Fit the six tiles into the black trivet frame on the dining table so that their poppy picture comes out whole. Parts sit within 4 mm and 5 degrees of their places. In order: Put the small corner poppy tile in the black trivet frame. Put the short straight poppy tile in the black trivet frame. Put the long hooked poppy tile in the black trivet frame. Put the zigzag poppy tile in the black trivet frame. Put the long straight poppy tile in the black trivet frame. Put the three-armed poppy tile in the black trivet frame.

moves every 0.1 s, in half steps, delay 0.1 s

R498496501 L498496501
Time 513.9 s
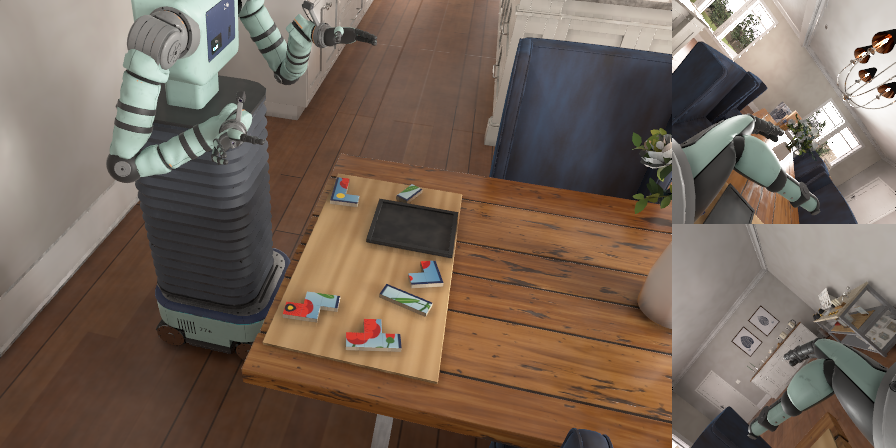C539 R457664515568484428427500431081t513490603i518589604m503590605e378695545 L519636606529483406404492472080t513510603i518411604m503411605e469695689

B501498500
B502492500
B505485500
B507478499
R500502491 B509470499
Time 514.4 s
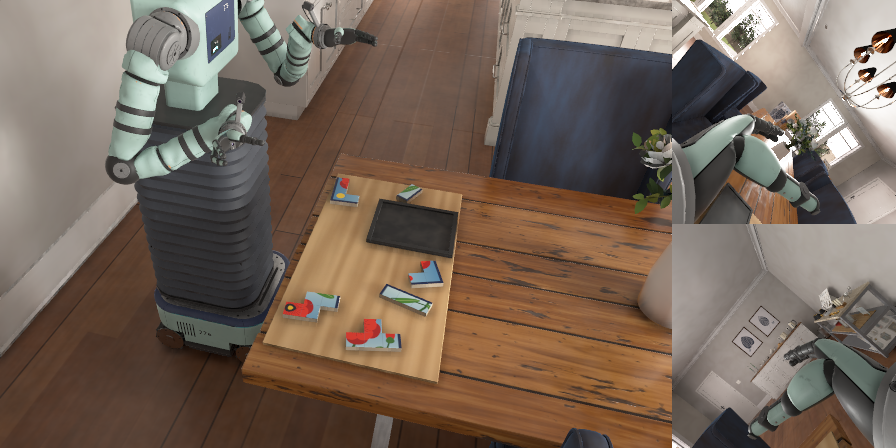C539 R457663511568484428427500431081t513490603i518589604m503590605e379695542 L519635603529483406404492472080t513510603i518411604m503411605e469695685

B512463500
B514457500
B515452499
B517447499
L497498499 B518442499
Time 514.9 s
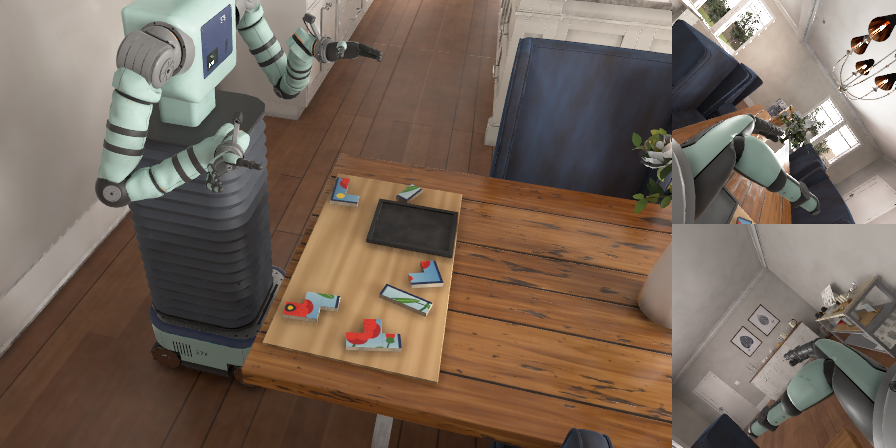C539 R458663483568484428427500431081t513490603i518589604m503590605e380695513 L521636574529483406404492472080t513510603i518411604m503411605e471695657

B519438499
B520436498
B521434498
B521433499
B521433499
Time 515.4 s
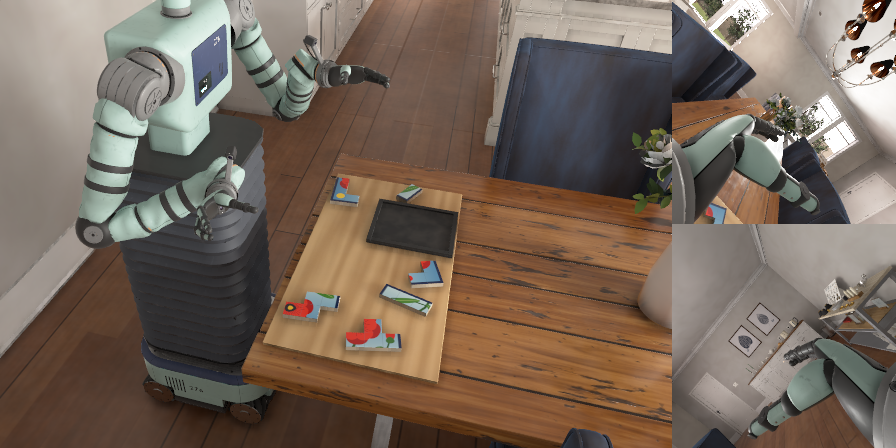C539 R460664445567485428427500432081t513490603i518589604m503590605e382695476 L523636536528483405404492473080t513510603i518411604m503411605e473695619

B521434499
B521436499
B520438499
B518441499
B517446499
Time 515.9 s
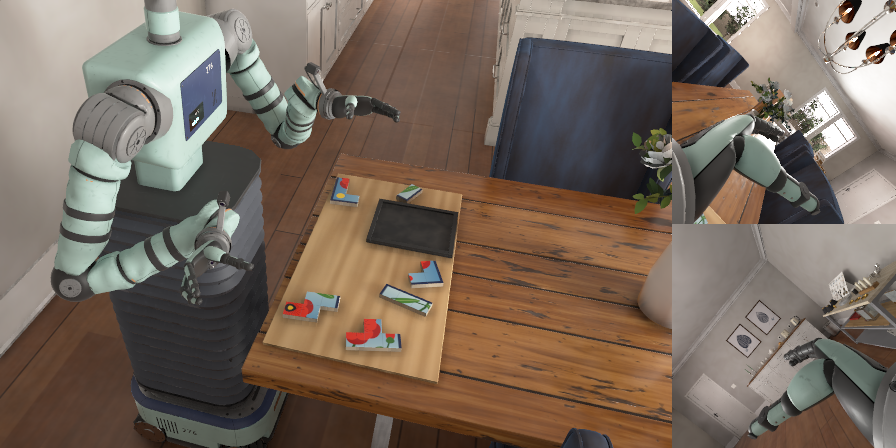C539 R462664408567485428427500432081t513490603i518589604m503590605e384695440 L526636499528484405404492473080t513510603i518411604m503411605e476695583

B516451499
B514456499
B512462499
B510469500
B507476500
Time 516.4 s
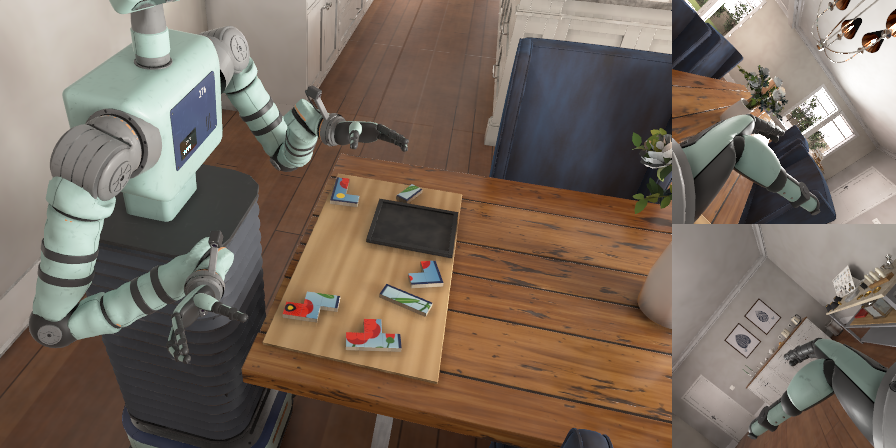C539 R463664384567485427426500432081t513490603i518589604m503590605e385695416 L527636474528484405404492474080t513510603i518411604m503411605e477695559

B505483500
B503491500
hold
hold
hold
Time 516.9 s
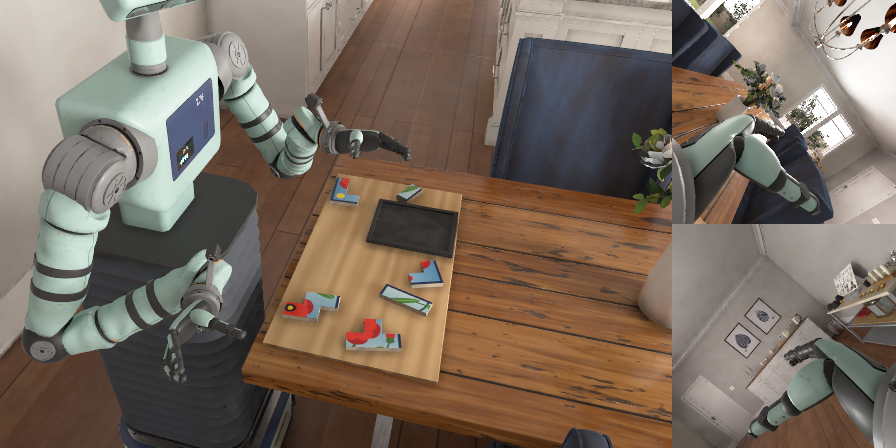C539 R463663380567484427426500432081t513490603i518589604m503590605e385695412 L527636470528483405404492474080t513510603i518411604m503411605e477695554

hold
hold
hold
hold
hold
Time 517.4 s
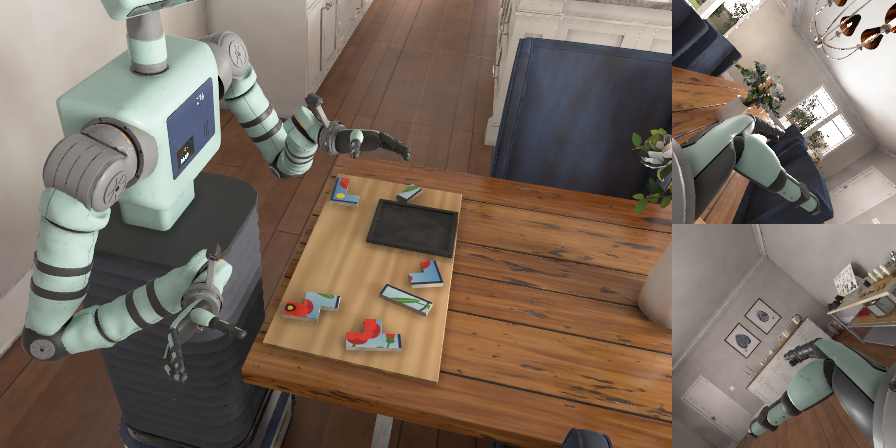C539 R463664379567485427426500432081t513490603i518589604m503590605e385695411 L527636470528484405404492474080t513510603i518411604m503411605e477695554

hold
R499504503e499512514 L499506503e500508500
R498520501e496530530 L500522500e502524499
R498536501e496546534 L500538500e503542496
R501546502e496550534 L501548502e501552497
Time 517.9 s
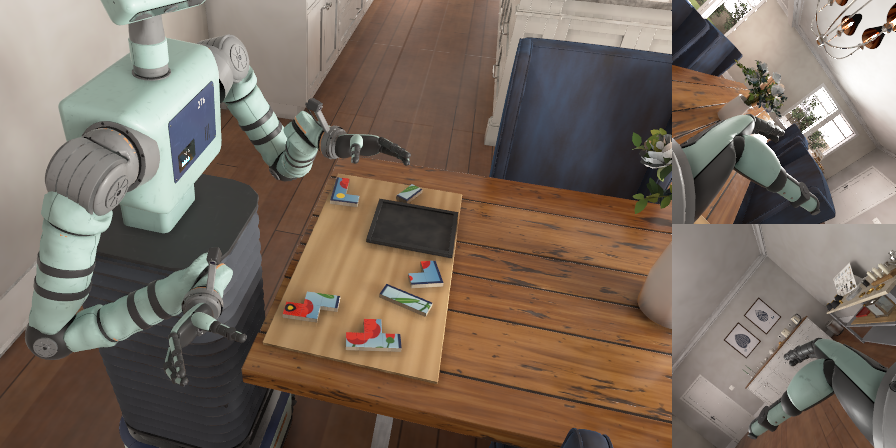C539 R463667380567485427426500432081t513490603i518589604m503590605e385698414 L527640470528484405404492473080t513510603i518411604m503411605e477697554

R501552502500500500500e495548532 L501550502501500502500e497552499
R498544501e496542525 L498542501e501548497
R496534502e499542519 L496534502e506546494
R498534501e500548546 L496534502e506548494
R500540500499500503500e501548561 L498536501e505548493
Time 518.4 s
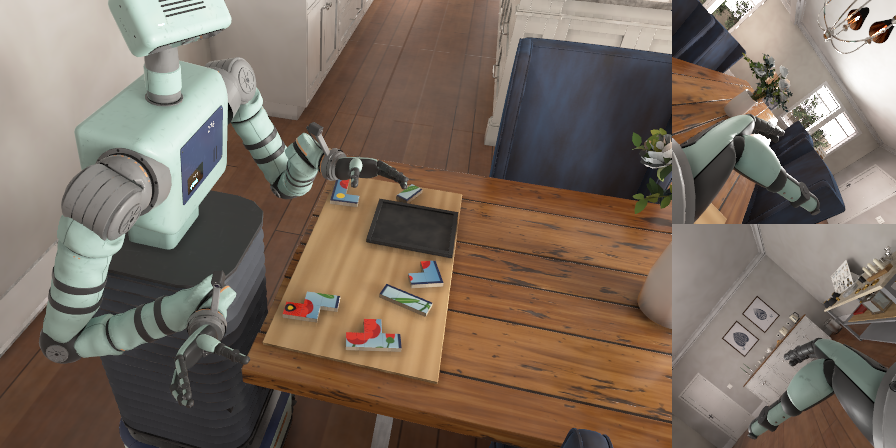C539 R463682379567485427426500432081t513490603i518589604m503590605e384714425 L527654470528484405404491473080t513510603i518411604m503411605e478713553

R503546501500500504500e501544538 L496532502499500498500e507546492
R503538501e504542511 L495522503e514544488
R501518502e505530502 L495508503499500498500e515530485
R498502501500500500500 L496496500
hold
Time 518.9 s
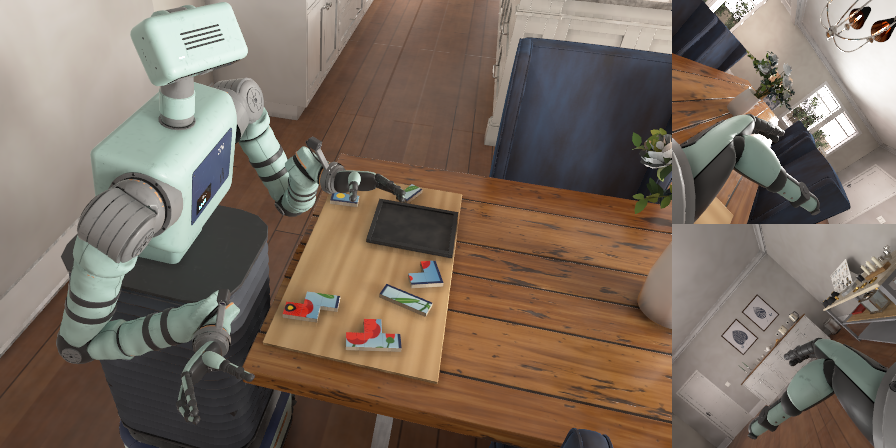C539 R464690379567487427426498432081t513490603i518589604m503590605e385723431 L527659470528484405404492473080t513510603i518411604m503411605e480723549

hold
hold
L503510494508502498500
L506522485519504497500
L507532480527508494500
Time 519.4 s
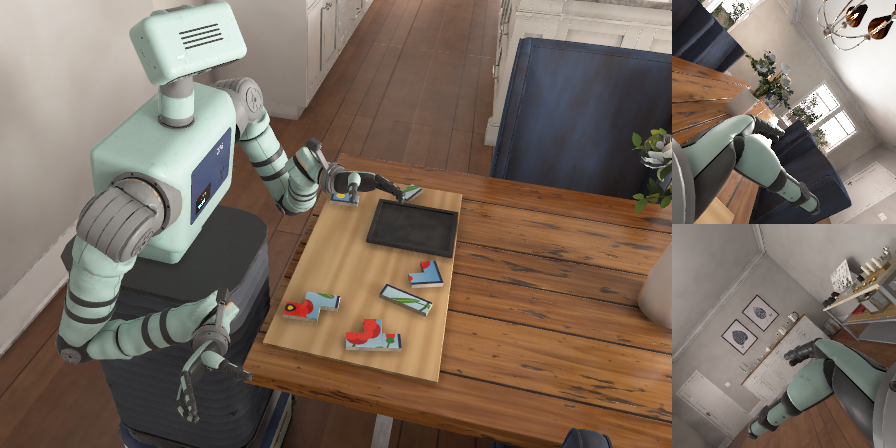C539 R464690379567487427426498432081t513490603i518589604m503590605e384722430 L527662468526489404403495474080t513510603i518411604m503411605e482722551

L510540476535510492500e541478530
L513550474544512489500e552470533
L515560473551516488500e556462535
L514564476553518489500e557456537
L515566482553520489500e556450535
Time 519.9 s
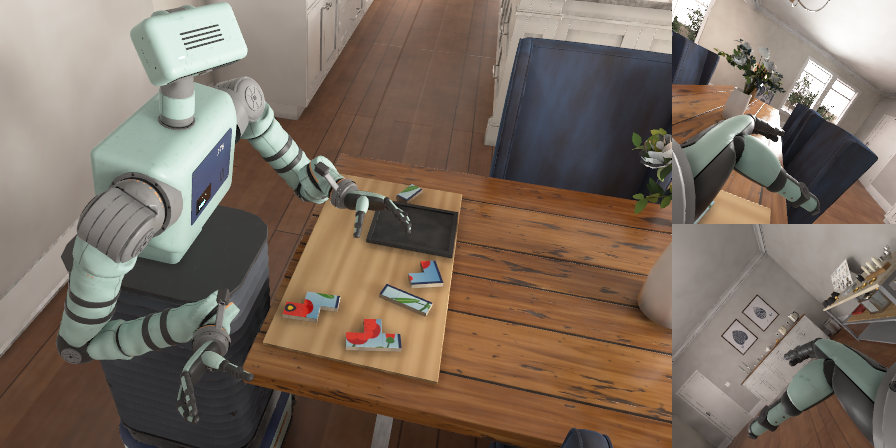C539 R464690379567487427426498432081t513490603i518589604m503590605e384722430 L531678461515528405401513488080t513510603i518411604m503410605e495713559

L517566489551522488500e553448535
L515564494551524488500e551446531
L516564500551526488500e549440530
L520566507550526486500e546436530
L521566513548528487500
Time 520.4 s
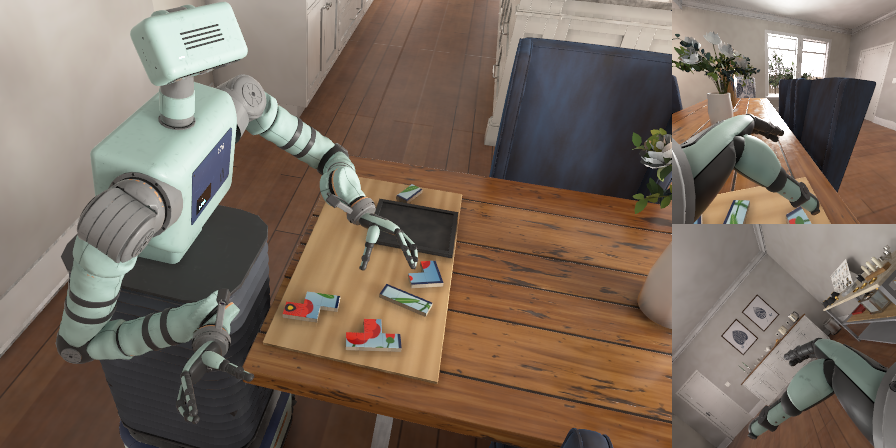C539 R464690379567487427426498432081t513490603i518589604m503590605e384722430 L536699460502568426405524519080t513510603i518411604m503410605e508698568

L522562520547532490500
L523558526544534489500
L524556530543536490500
L526554538543538490500
L529550544540540489500
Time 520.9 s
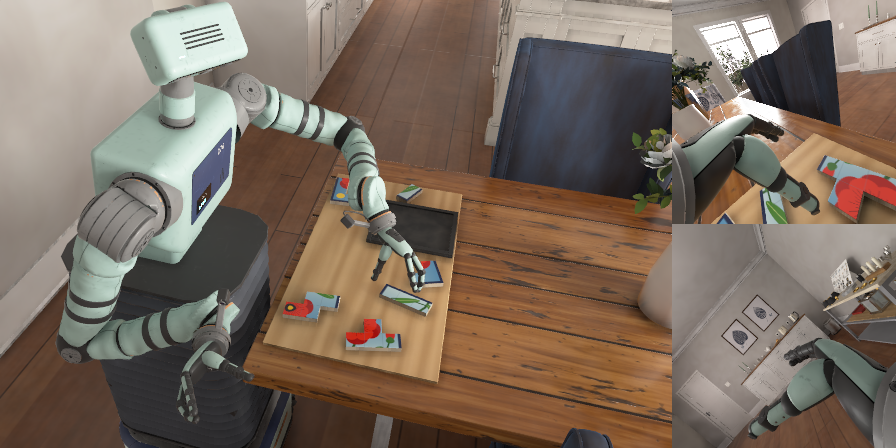C539 R464690379567487427426498432081t513490603i518589604m503590605e384722430 L541715467493590458418519554080t513510603i518411604m503410605e515685572

L531544549536542491500
L533538555533544493500
L535532560527546492500
L539524563523548492500
L544516567518548490500
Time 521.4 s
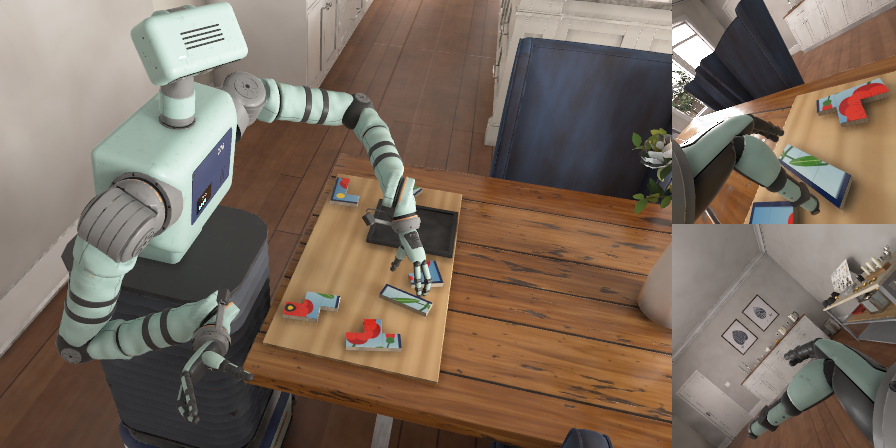C539 R464690379567487427426498432081t513490603i518589604m503590605e384722430 L552728485491599493452502588080t513510603i518411604m503410605e520668575

L547508568513548491500
L541500562509544491500
L534494550501536490500
L524492535499524494500
L513494520500514496500
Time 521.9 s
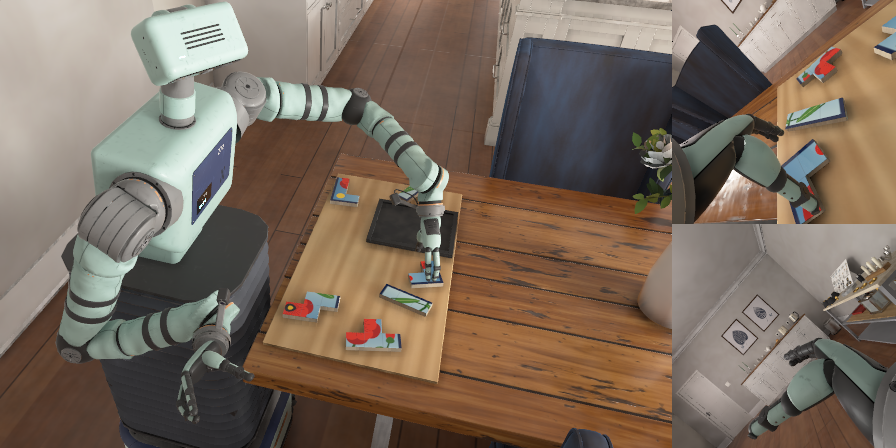C539 R464690380567487427426498432081t513490603i518589604m503590605e384722430 L563729500498600500486500599080t513510603i518411604m503410605e519669579

L505496509
hold
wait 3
L498496501
L497494499
L497494499
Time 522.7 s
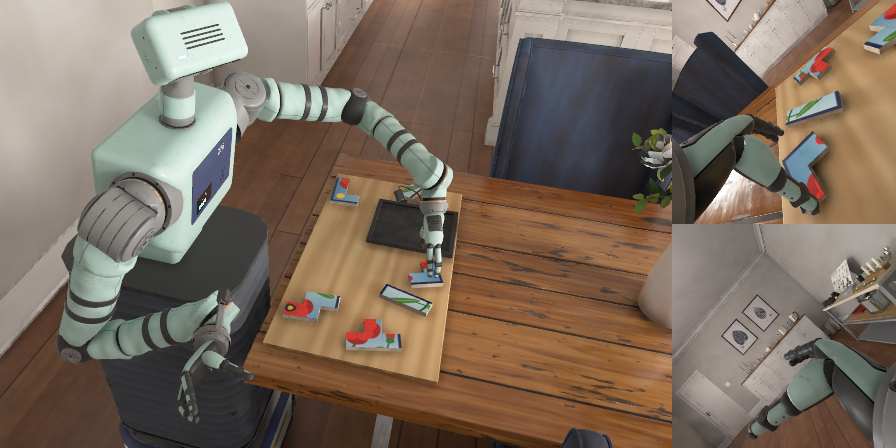C539 R464690379567487427426498432081t513490603i518589604m503590605e384722430 L564729501499600500489500599080t513510603i518411604m503410605e519669579

hold
hold
L503510501499502498500
L505522502
L504530503
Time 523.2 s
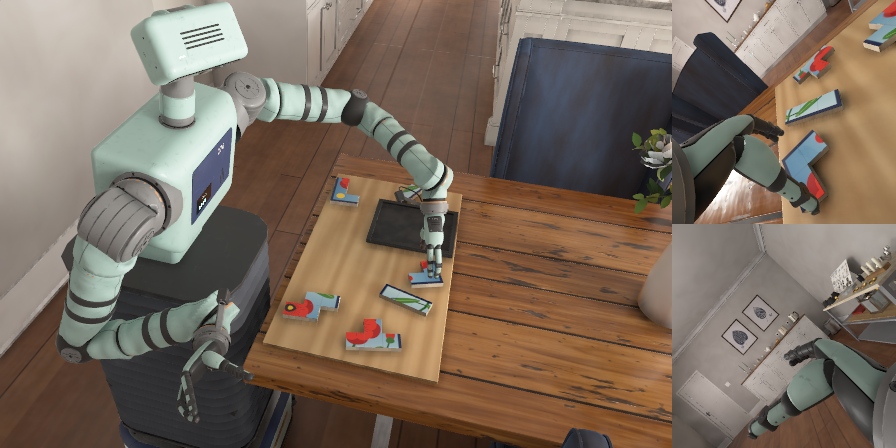C539 R464690379567487427426498432081t513490603i518589604m503590605e384722430 L565731501500600500489500599080t513510603i518411604m503410605e519671578

L500534500
L497532499
L497526499
L498514501
hold
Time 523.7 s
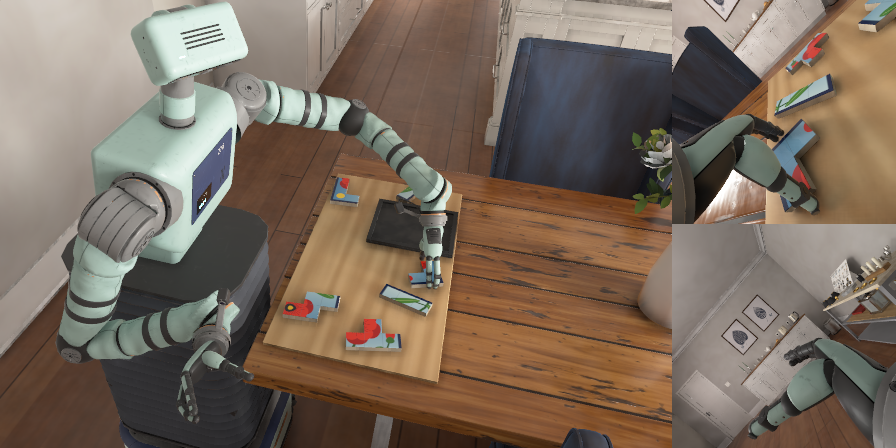C539 R464690379567487427426498432081t513490603i518589604m503590605e384722430 L565739501500600500489500599080t513510603i518411604m503410605e518675576

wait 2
Lt500495501i500505501m500505500
hold
Li500505501m500505500
Lt500494500i500501500m500505500
Lt500496500m500505500
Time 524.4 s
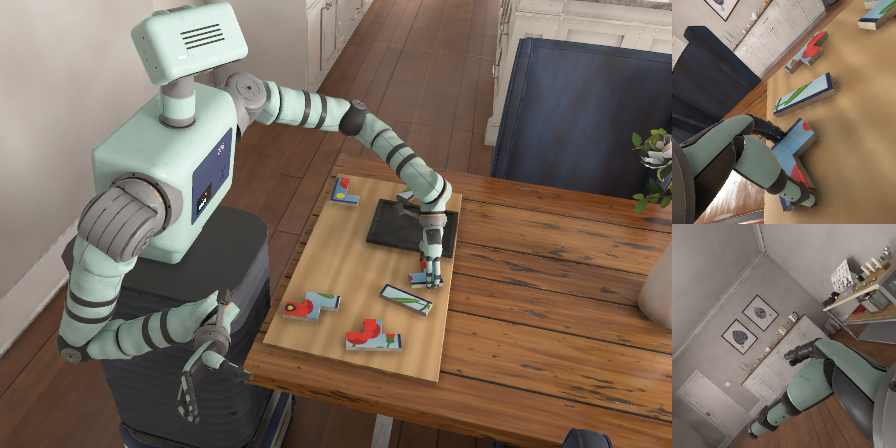C539 R464690379567487427426498432081t513490603i518589604m503590605e384722430 L566739501500600500489500599077t513505604i518415605m503416605e518676576

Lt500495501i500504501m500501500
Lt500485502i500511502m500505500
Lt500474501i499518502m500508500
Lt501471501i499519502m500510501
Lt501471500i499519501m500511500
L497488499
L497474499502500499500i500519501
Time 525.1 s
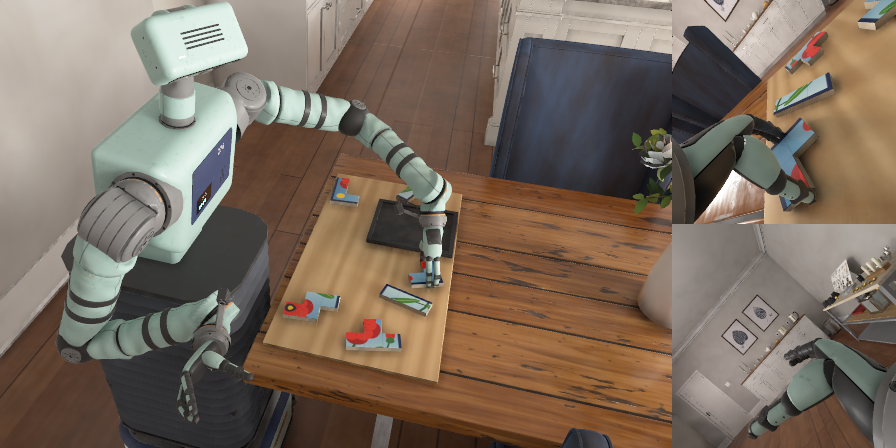C539 R464690379567487427426498432081t513490603i518589604m503590605e384722430 L565738501500600500489500599073t513503605i517418605m503417605e518675576

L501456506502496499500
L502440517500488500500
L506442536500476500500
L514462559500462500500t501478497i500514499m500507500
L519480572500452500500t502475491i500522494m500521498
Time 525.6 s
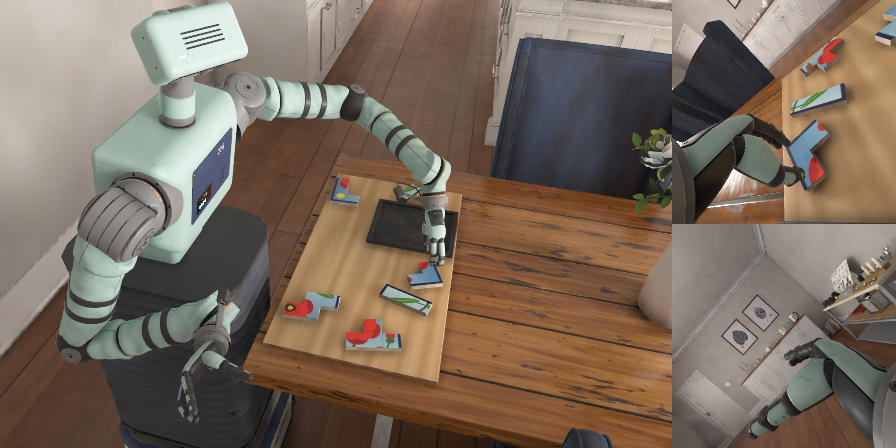C539 R464690379567487427426498432081t513490603i518589604m503590605e384722430 L568726509501600501471500596031t514476605i517436606m503427605e516666585

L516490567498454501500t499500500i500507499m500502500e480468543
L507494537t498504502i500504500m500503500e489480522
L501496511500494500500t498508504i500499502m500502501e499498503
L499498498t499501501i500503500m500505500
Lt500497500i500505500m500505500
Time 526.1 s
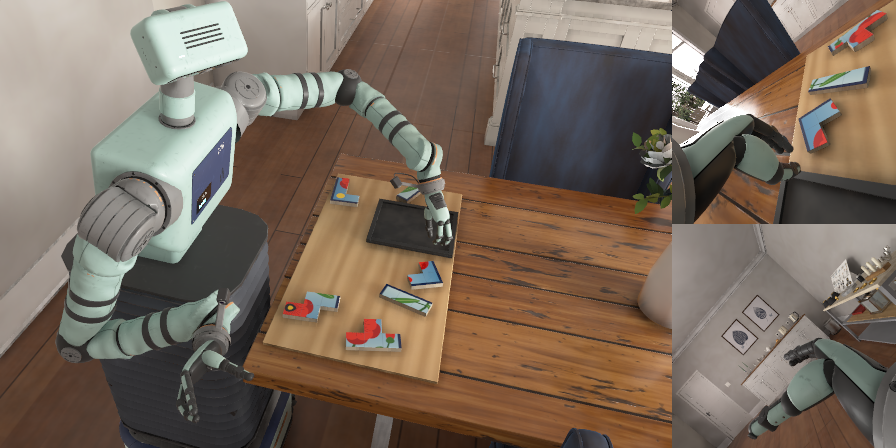C539 R464690380567487427426498432081t513490603i518589604m503590605e384722430 L570726518500600500452500588017t513473605i518447605m503438605e513662591

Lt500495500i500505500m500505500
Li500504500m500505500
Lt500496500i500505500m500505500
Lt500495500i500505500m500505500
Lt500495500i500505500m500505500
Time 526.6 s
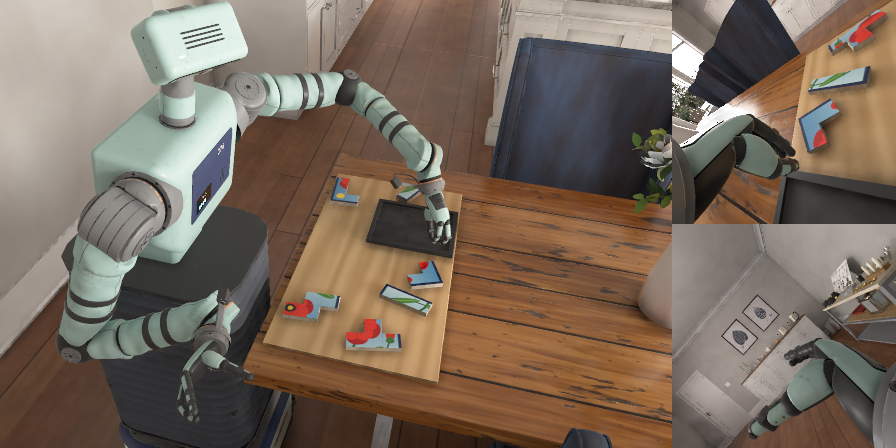C539 R464690380567487427426498432081t513490603i518589604m503590605e384722430 L570726518500600500452500588004t513467605i518454606m503445605e513662591

Li500504500m500505500
L496498497t500507500i500495500m500502500
L494500489500506500500t500513500i500488500m500495500
L493500479500512500500t500517500i500483500m500489500
L491498466500518500500t500519500i500481500m500486500
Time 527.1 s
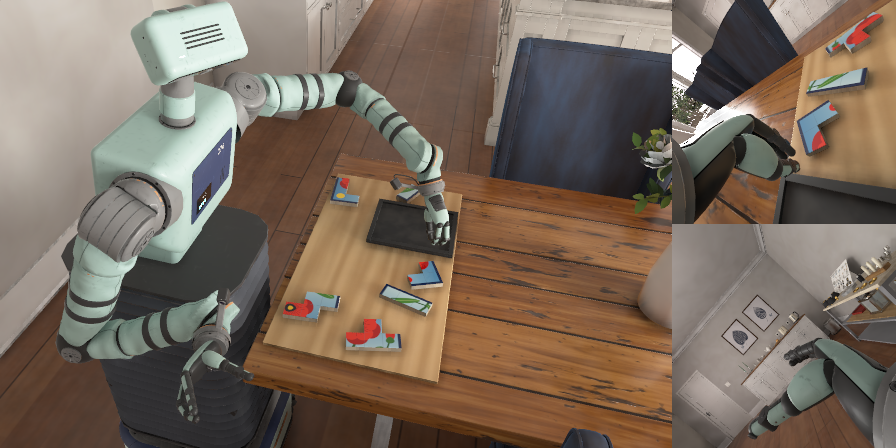C539 R464690380567487427426498432081t513490603i518589604m503590605e384722430 L569726516500600500456500590018t513475605i518446606m503444605e514663590

L487498455500524500500t500519499i500481499m500485500
L484500445500530500500t500520499i500481499m500483500
L485504444500530500500t500519500i500481500m500480500
L488514457500524500500t500516499i500485500m500480500
L491524471499516498500t500512498
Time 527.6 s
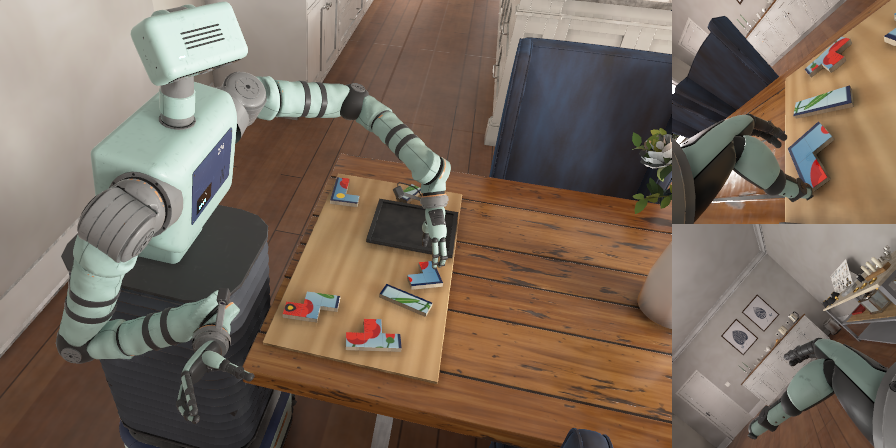C539 R464690379567487427426498432081t513490603i518589604m503590605e384722430 L566728503500600500478500598070t512502605i518418606m503420606e518667582

L494522485499508498500i500495498
L496514497
L497506499
Li500497499
hold
